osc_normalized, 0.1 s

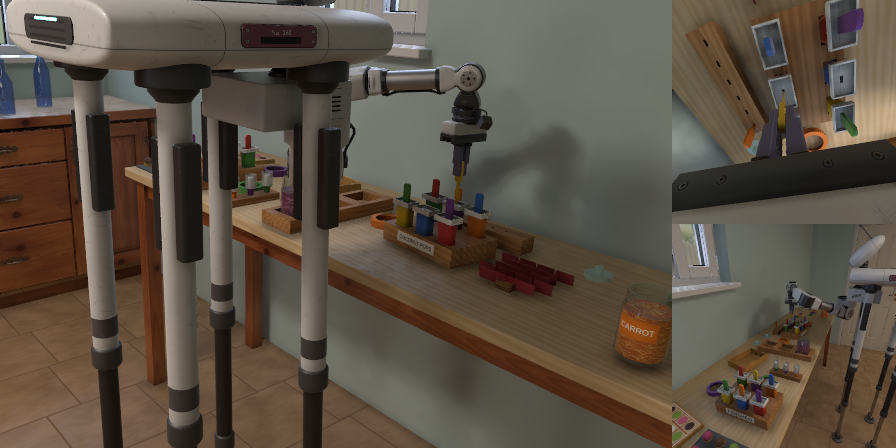R 674 -37 1056, -1 1 -100, -99 13 1, 6. Base. Camera -589 -966 1407, 65 70 -31, 74 -67 4

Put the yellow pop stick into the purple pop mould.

[-0.001, -0.001, -0.011, 0.000, 0.000, 0.000, 1.00, 0.000, 0.000, 0.000]
